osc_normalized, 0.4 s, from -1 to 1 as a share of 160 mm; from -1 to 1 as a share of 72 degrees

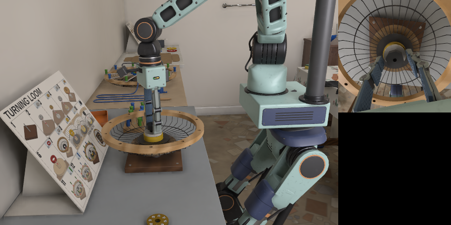R 426 177 122, 0 0 -100, 35 -93 0, 56. Base. Camera 384 1102 487, -1 -94 -34, -100 2 -3

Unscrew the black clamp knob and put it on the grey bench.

[0.000, 0.000, 0.003, -0.007, 0.001, 0.000, 0.60, 0.000, 0.000, 0.000]
